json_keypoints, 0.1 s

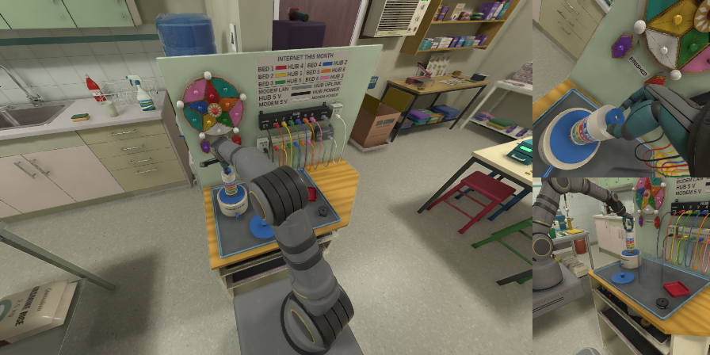R 615 116 259, 3 -1 -100, 99 -12 3, 14, tips 13 21 104, 12 59 105, 6 37 55. Base. Head -18 44. Camera 17 134 766, 68 -22 -69, -31 -95 0
{"arm": {"points": [612.0, 118.1, 378.9, 597.9, 118.3, 258.5, 632.1, 114.3, 259.4], "thumb": [12.9, 20.9, 104.2], "index": [12.0, 59.2, 105.1], "middle": [5.8, 36.6, 54.9]}, "base": [0.0, 0.0, 0.000], "head": [-0.315, 0.768]}

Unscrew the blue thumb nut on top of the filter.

{"arm": {"points": [613.6, 112.0, 385.5, 610.2, 109.7, 265.1, 628.4, 118.5, 266.1], "thumb": [12.0, 32.1, 101.2], "index": [13.9, 47.0, 102.2], "middle": [5.8, 36.5, 53.5]}, "base": [-0.1, 0.1, 0.000], "head": [-0.313, 0.768]}
